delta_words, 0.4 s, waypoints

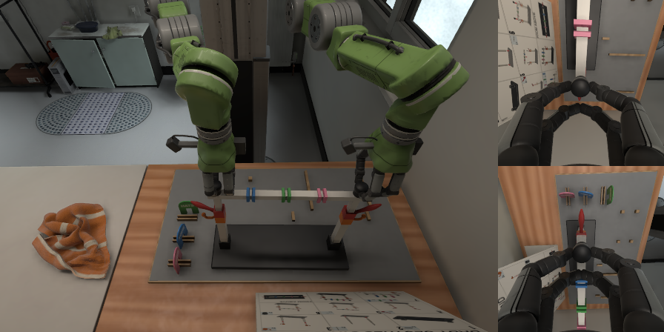R -65 465 352, 0 100 0, 1 0 100, 20, tips 18 -16 146, 18 20 146, -18 5 141, -18 -5 141. L 250 466 346, 0 100 0, 1 0 100, 20, tips 18 17 146, 18 -20 146, -18 -5 141, -18 4 141. Base. Camera 786, -1 75 66, 100 2 0

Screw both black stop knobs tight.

R down 1 near 6 cw 18 close 14t500533481i500453469m500471480r500530479 L left 1 near 6 cw 18 close 15t500468481i500546471m500531478r500469478 B500500500
